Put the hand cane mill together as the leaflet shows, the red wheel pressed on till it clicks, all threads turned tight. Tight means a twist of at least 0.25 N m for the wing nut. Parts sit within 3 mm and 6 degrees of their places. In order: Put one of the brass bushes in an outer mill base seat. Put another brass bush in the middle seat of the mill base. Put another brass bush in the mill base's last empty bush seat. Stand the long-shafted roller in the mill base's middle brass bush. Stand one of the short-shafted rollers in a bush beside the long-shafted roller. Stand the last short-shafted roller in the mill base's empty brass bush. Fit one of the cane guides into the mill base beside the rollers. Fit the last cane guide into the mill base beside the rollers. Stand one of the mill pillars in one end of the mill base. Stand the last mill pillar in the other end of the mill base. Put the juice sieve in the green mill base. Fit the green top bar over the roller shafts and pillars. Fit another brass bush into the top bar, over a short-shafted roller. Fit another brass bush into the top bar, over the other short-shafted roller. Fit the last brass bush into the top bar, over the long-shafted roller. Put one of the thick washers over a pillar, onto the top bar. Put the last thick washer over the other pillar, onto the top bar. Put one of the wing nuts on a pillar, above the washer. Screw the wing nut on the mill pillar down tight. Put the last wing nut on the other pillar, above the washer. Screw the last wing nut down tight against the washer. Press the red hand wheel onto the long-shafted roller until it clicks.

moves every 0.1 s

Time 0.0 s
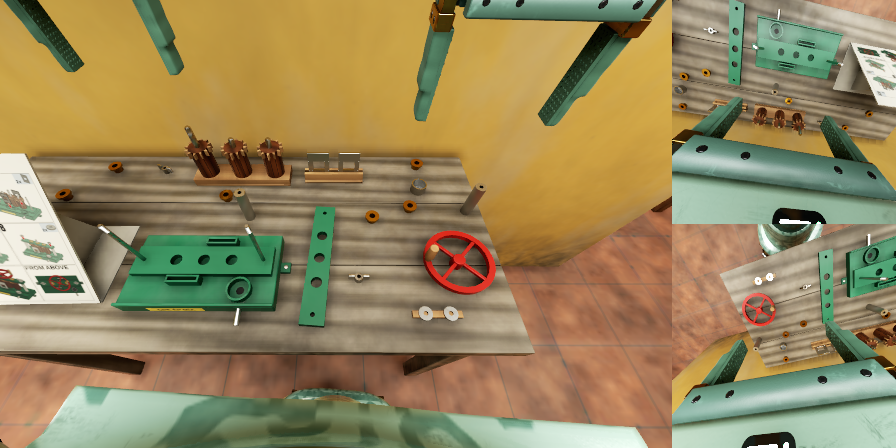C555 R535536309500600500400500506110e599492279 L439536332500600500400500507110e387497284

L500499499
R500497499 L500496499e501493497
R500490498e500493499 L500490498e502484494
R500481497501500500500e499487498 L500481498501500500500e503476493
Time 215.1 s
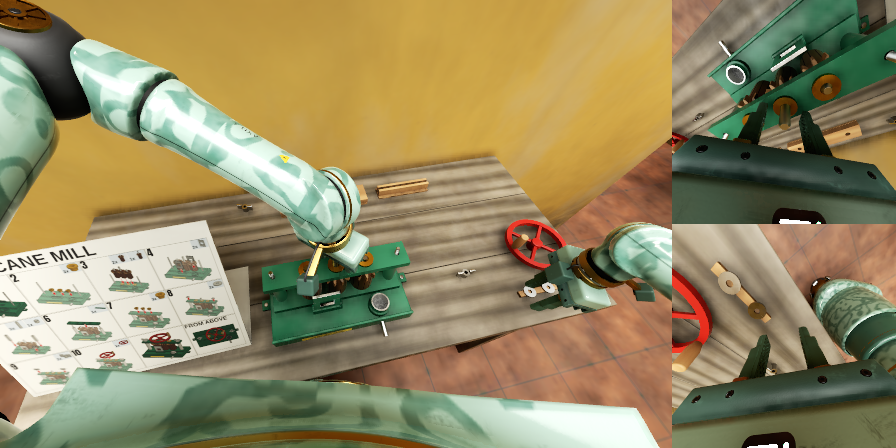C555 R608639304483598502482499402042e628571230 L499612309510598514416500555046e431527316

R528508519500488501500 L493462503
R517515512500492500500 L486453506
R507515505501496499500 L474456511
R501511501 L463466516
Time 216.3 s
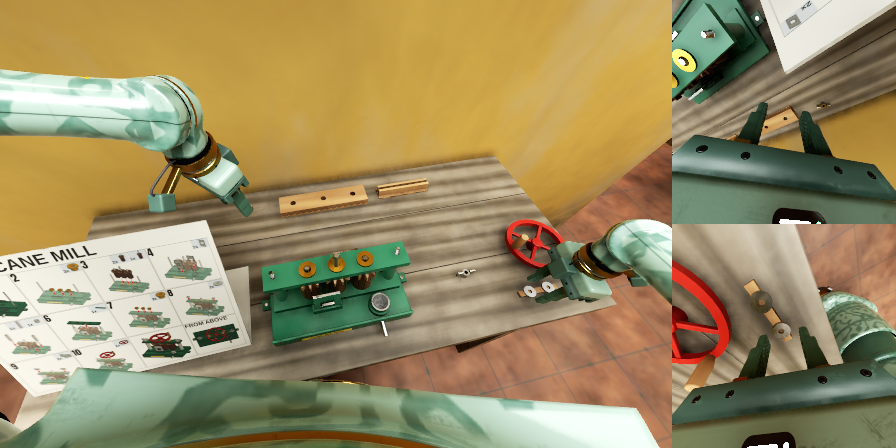C555 R615646309482598501493500400042e624578237 L449599333510599513417501555046e384524294

L450515521
L451516521
L451518521500499501500
L453521521
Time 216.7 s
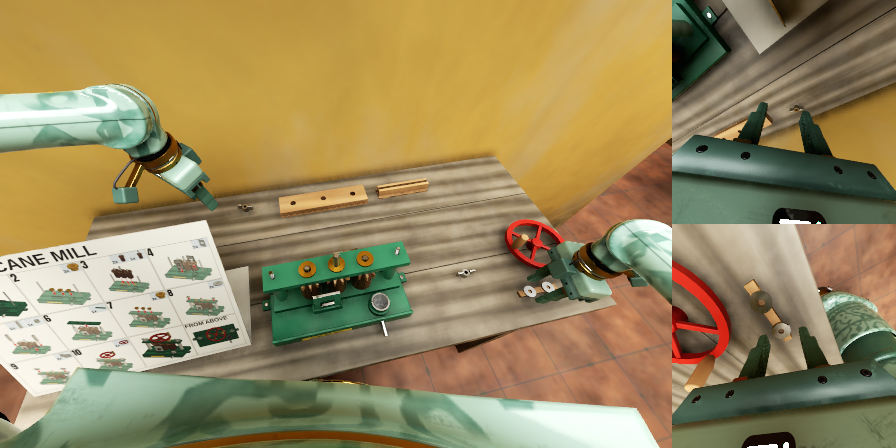C555 R615646309482598501493500400042e624578237 L427607343509599512416501555046e376530286

L460525518500500501500
L468527514
L483523508
L495517502
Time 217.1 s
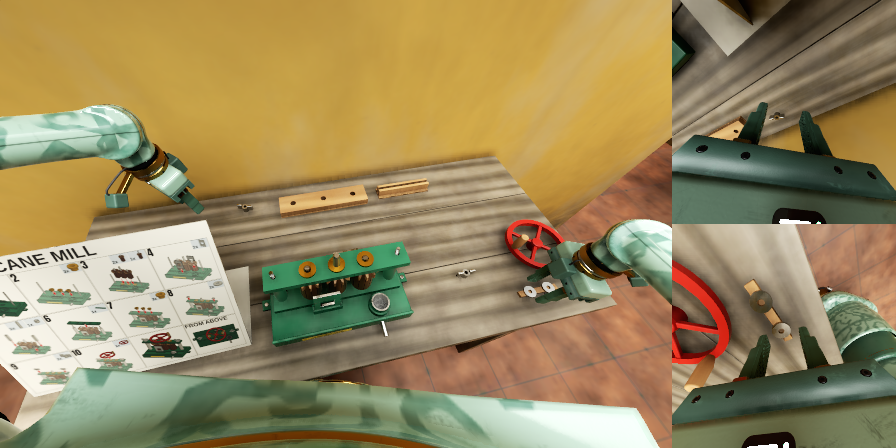C555 R615646309482598501493500400042e624578237 L416618348509599512416501555046e375535285

L500509500
hold
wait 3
L501499499
hold
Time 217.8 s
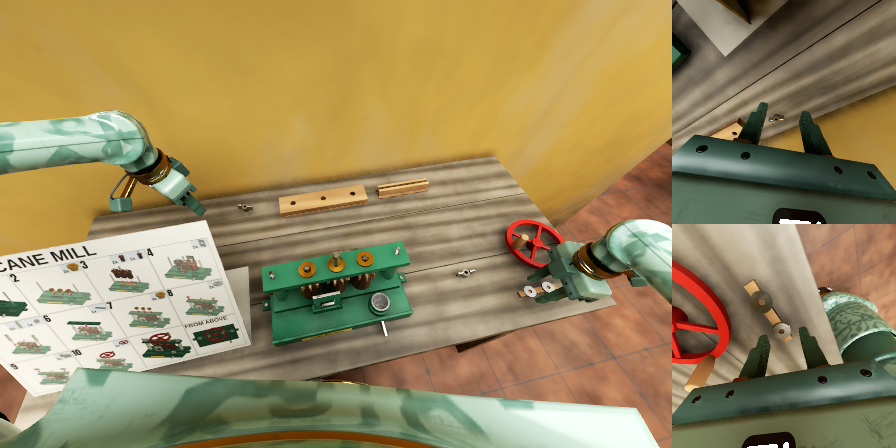C555 R615646309482598501493500400042e623578237 L416619348509599513416500555046e375536285

hold
R499501500 L500499500
R498505501
R498510502
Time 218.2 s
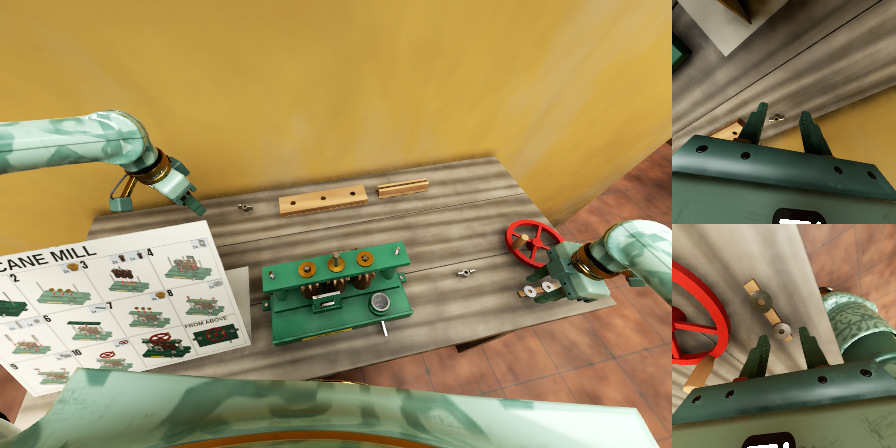C555 R615647309482598501493500400042e623579237 L416619348509599513416500555046e375536285

R499512502
R499511500
R499506499
hold
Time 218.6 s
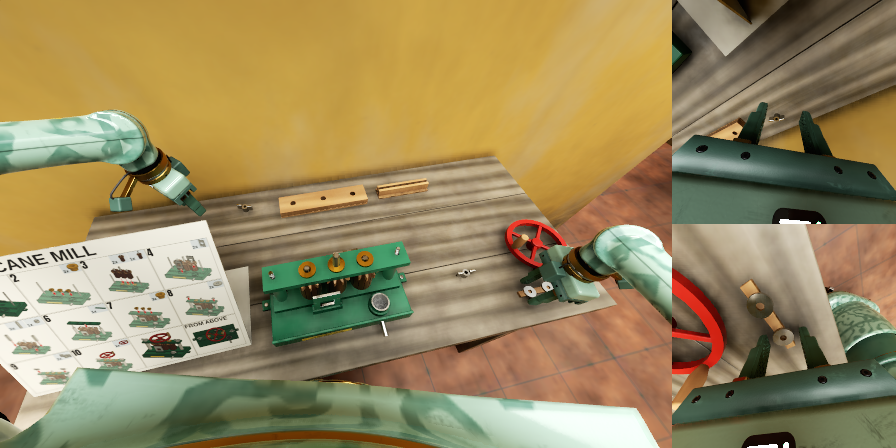C555 R614651309482598501493500400042e621581238 L416619348509599513416500555046e375536285

hold
R500500500500500499460
R500500500500500500460
R500499500500500500470
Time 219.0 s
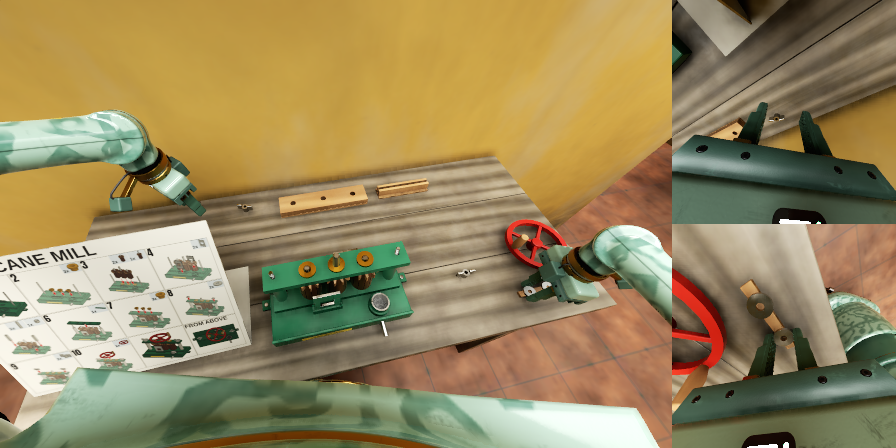C555 R614651309483598501493500400026e621581238 L416619348509599513416500555046e375536285

hold
R500498500
R500490500
R498478500
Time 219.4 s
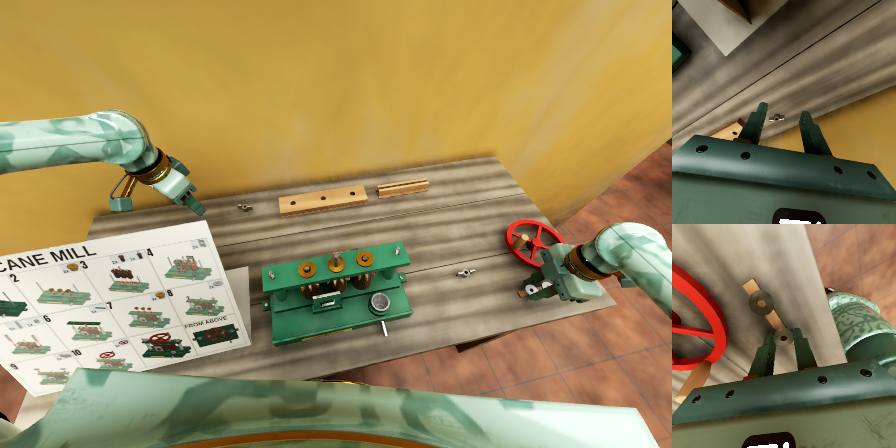C555 R614648310483599501493500400026e622580238 L416619348509599513416500555046e375536285

R492465499
R482457499
R471457499
R461463499e505490504
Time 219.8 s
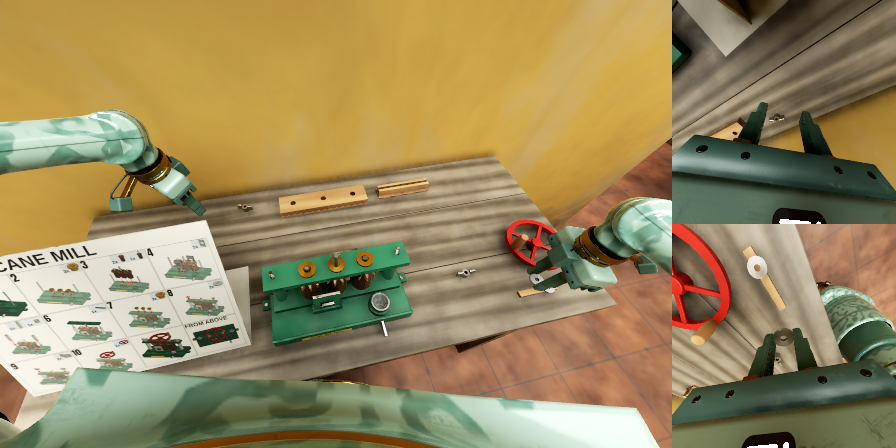C555 R605631309484599501493500400026e627572237 L416619348509599513416500555046e375536285

R454470499
R450476499
R448480499501499501500
R447484498
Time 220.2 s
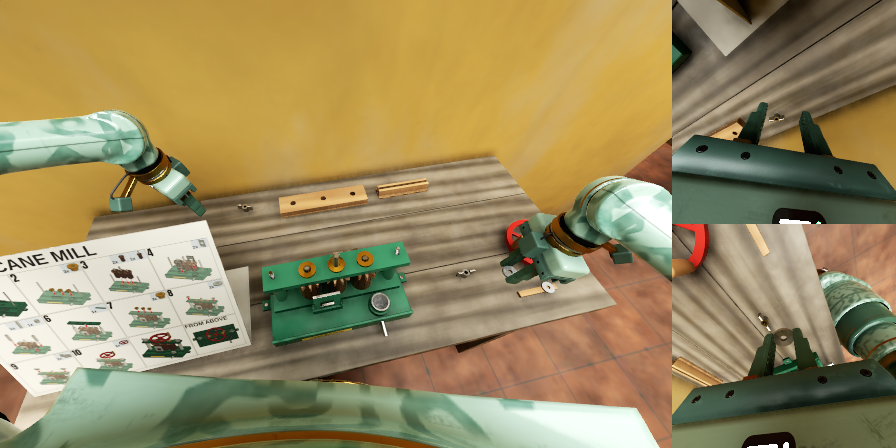C555 R583622308483599501493500400026e627572242 L416619348508599513416500555046e375536285

R447485498500500500500e487514524
R447486498e483515529
R446486498e481513532
R446486498e479511534
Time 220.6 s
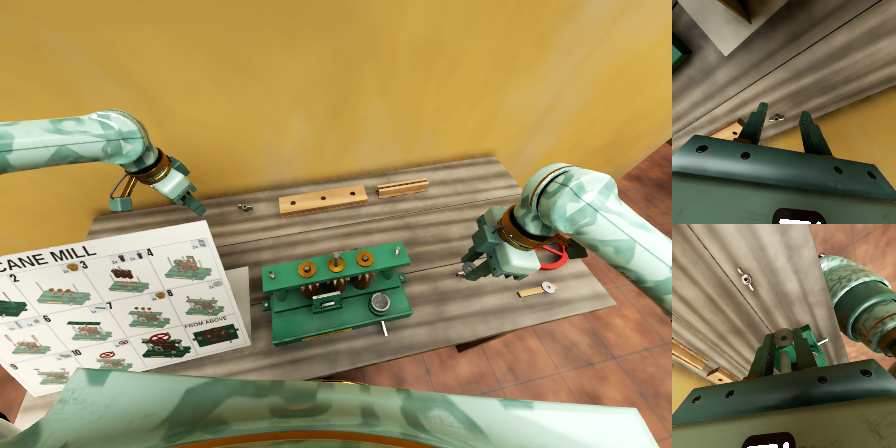C555 R560616307483599501493500400026e620577254 L416619348508599513416500555046e375536285

R447486498e476508536
R447486498e473506538
R447486498501500501500
R446486498
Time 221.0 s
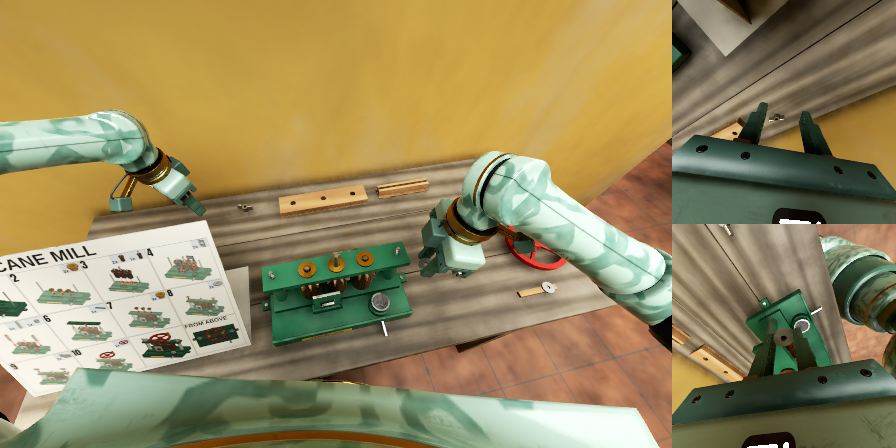C555 R537610306483599501493500400026e608580271 L416619348508599513416500555046e375536285

R446486497
R447486497e459496537
R447486497e456495534
R447486497e454492531
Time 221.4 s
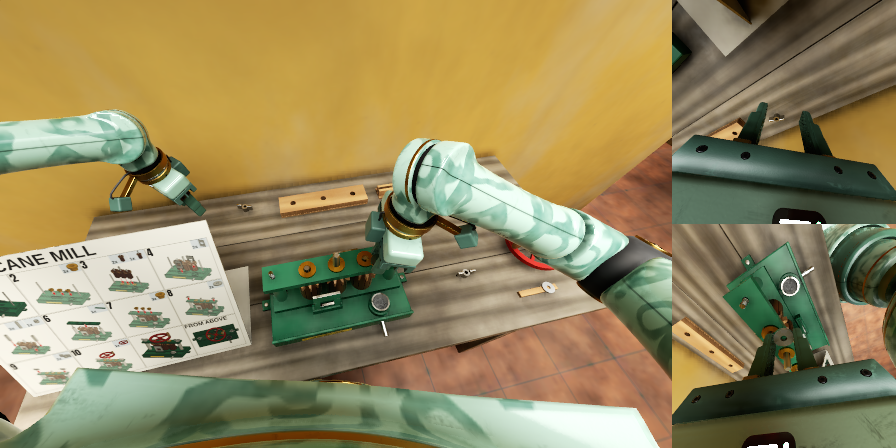C555 R514604305483599501493500400026e591577288 L416619348508599513416500555046e375536285

R447485497e452490527
R447486497500499501500e451489523
R447487497e450489518
R446489497e449490513
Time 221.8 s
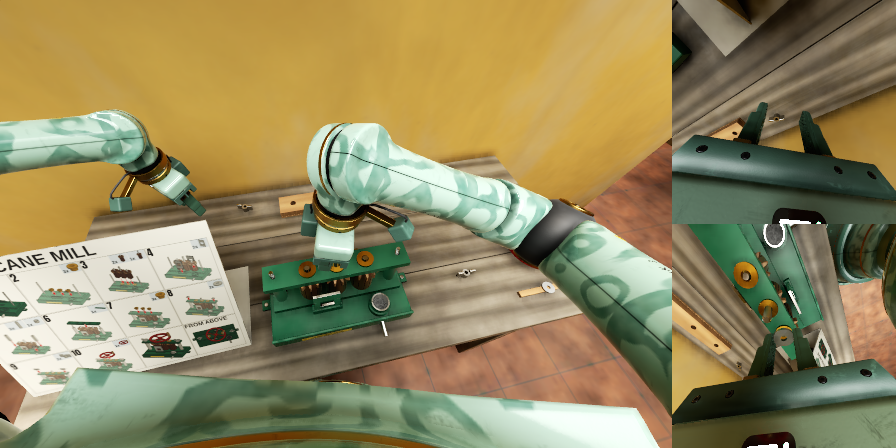C555 R491599304484599501494500400026e570572299 L417619348508599513416500555046e375536285

R446492497e448493507
R448496497e450497501
R458505498e460505494
R470514498e472512489
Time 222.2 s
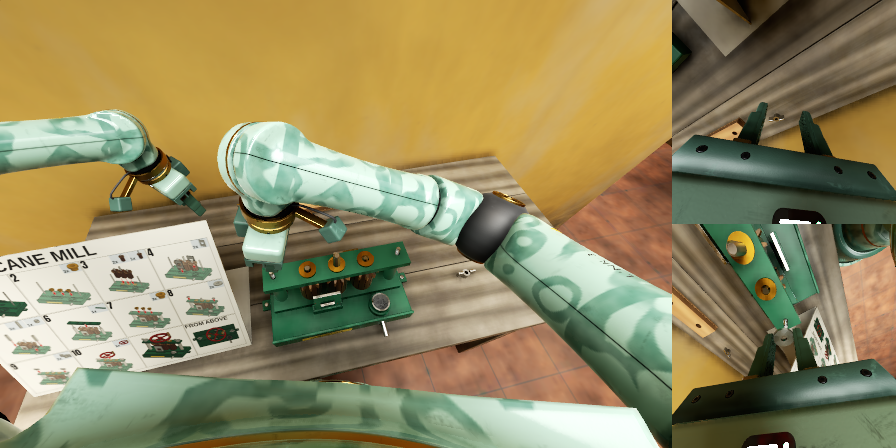C555 R471599304484599501494500400026e549570300 L417619348509599513416500555046e375536285

R485516498e487514490
R496513500e497512493
R501509501e501508496
R501505500e501505497
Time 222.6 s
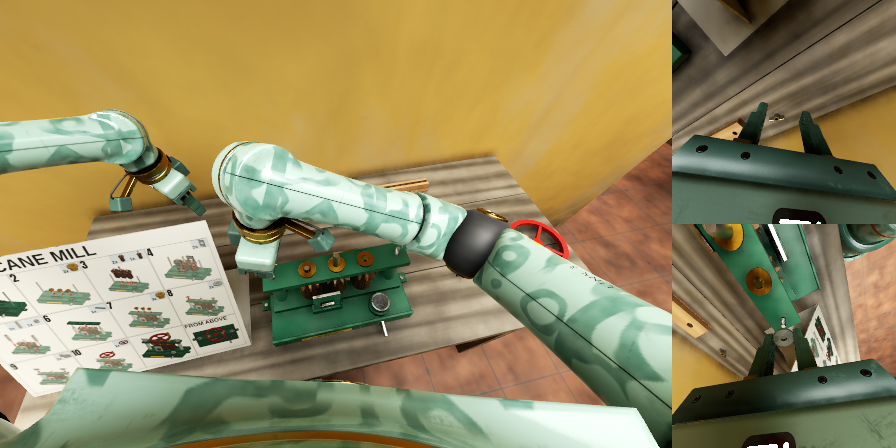C555 R468604303483598501494500400026e545575297 L416619348509599513416500555046e375536285

hold
hold
hold
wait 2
R501504500500500498500
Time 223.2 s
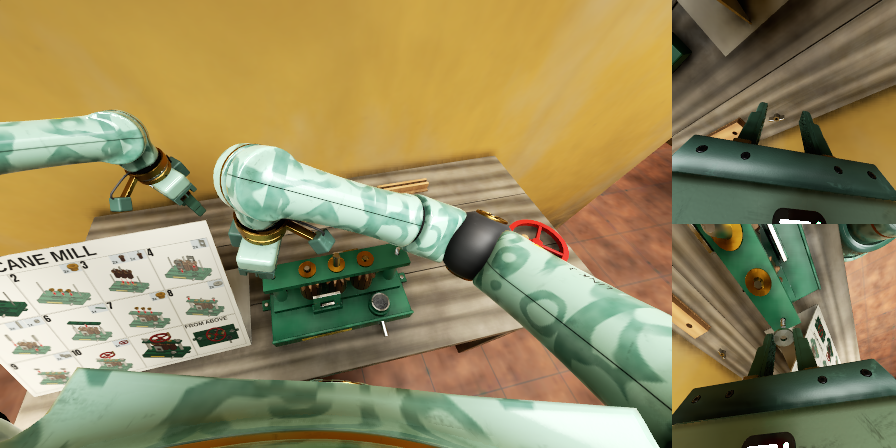C555 R468605304483599501494500400026e545575296 L416619348509599513416500555046e375536285

R502509500499500497500
R501511500
R500510499
R500508499
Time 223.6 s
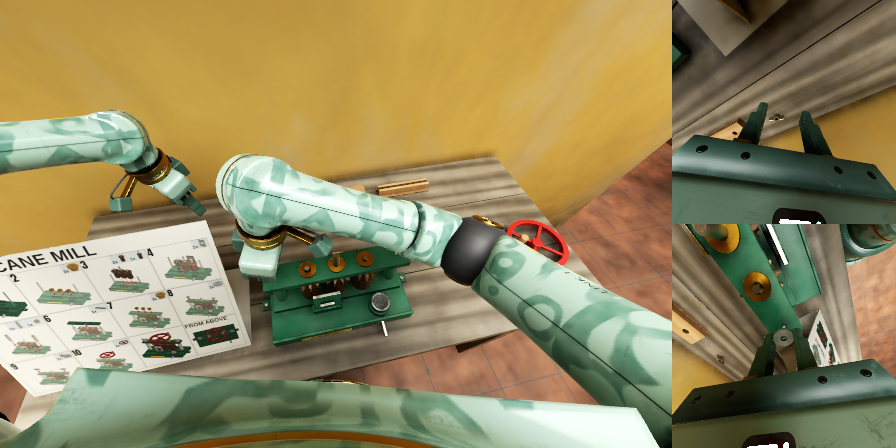C555 R469609303485599500494499400026e545577295 L417619348509599513416500555046e375536285

R500506500
R499505500
R497504500
R498503500
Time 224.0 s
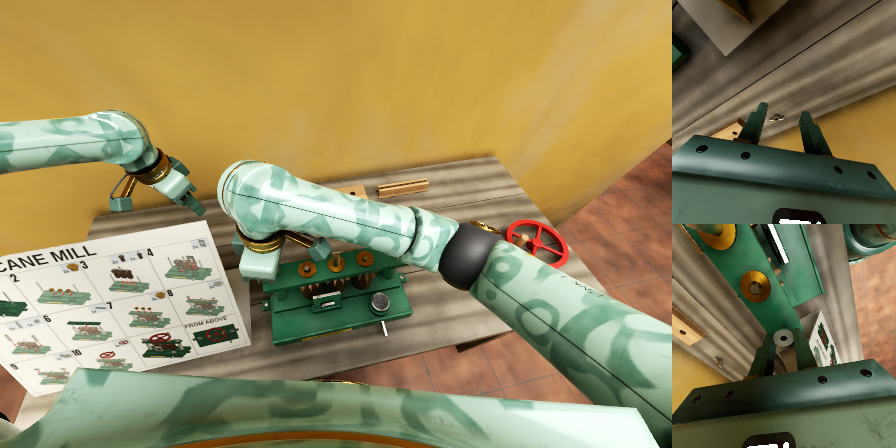C555 R468612304485599500494499400025e544579294 L417619348509599513416500555046e375536285

R500503500
hold
hold
hold
R501503500
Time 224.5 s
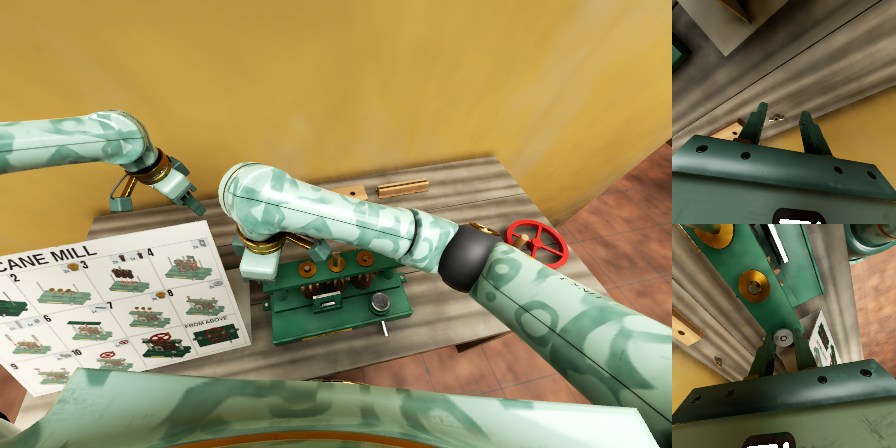C555 R468612304485599500494499400025e544579294 L417619348509599513416500555046e375536285

R502506500501500499500
R502507500
R502506500
R502505500
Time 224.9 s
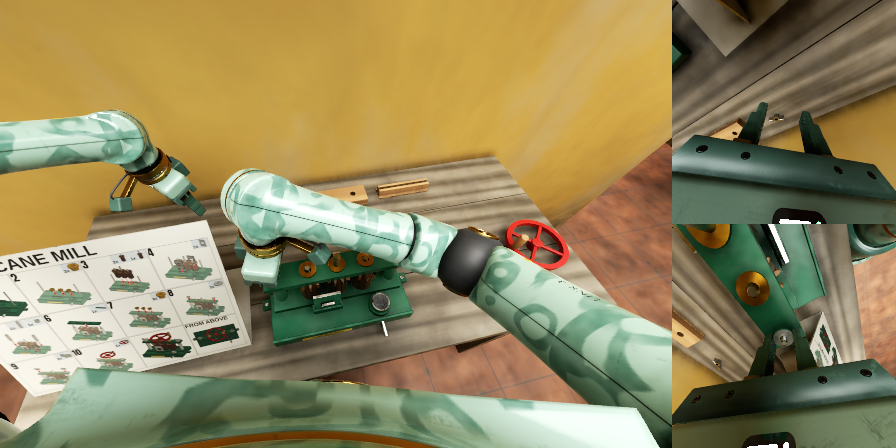C555 R468615304485599501494500400025e545581293 L417619348509599513416500555046e375536285

hold
hold
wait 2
R502500500500500500515
R501498500
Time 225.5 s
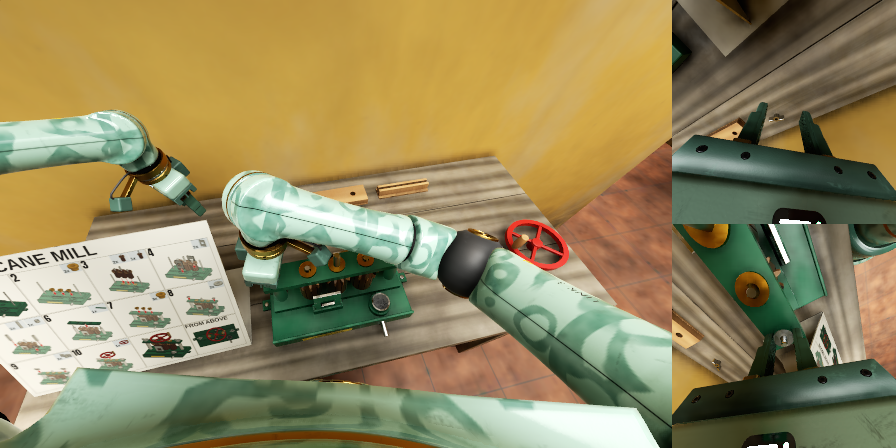C555 R468616304485599501494500400033e545581292 L417619348509599513416500555046e375536285

R501490500e498496503
R502479500e499489508
R510466500501499499500e507478516
R520459501501498499500
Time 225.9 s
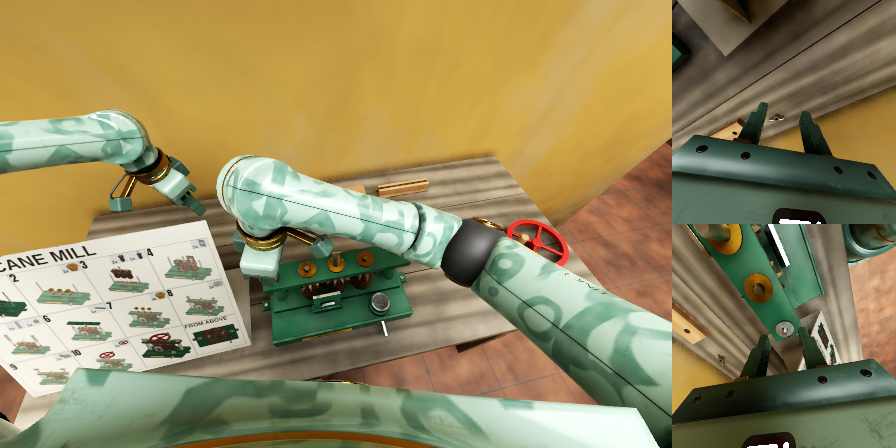C555 R470607304486599501495500400040e546576296 L417619348509599513416500555046e375536285

R534465502500497499500
R546477503499496499503
R553488503499495498500e548492504
R555497503500494498500e549500497
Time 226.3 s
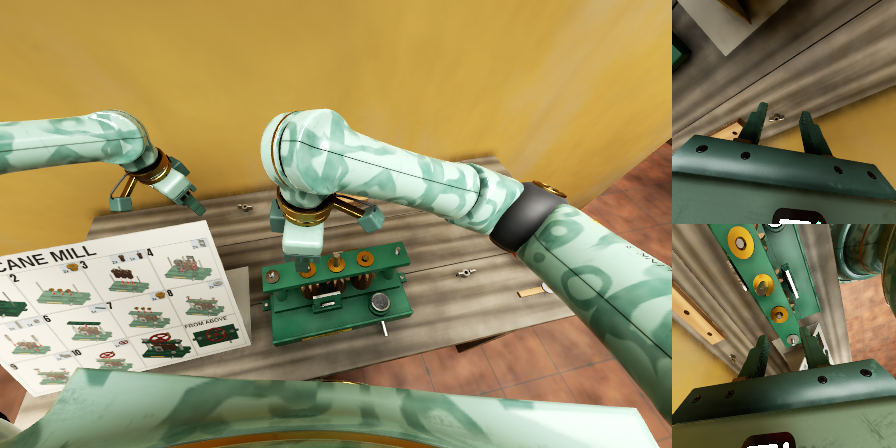C555 R488596305487599501500501400043e562568302 L416619348509599513416500555046e375536285

R555503502500495498500e550504491
R555507502500495498500e550506487
R555508503500495498500e549506482
R555509503499495498500e547507478
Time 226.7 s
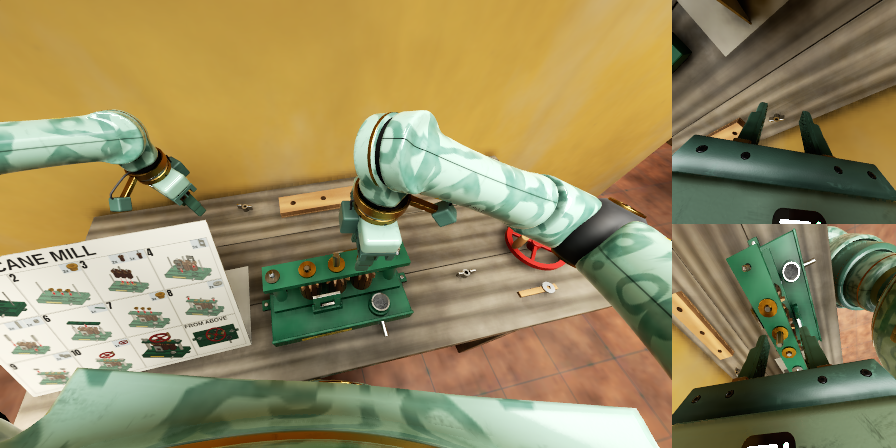C555 R511598306489599501508502400043e584570296 L416619348509599513416500555046e375536285

R555509502500495498500e545506474
R555510502500495498500e543506470
R555509503500495498500e540504467
R555509502500494497500e537503465
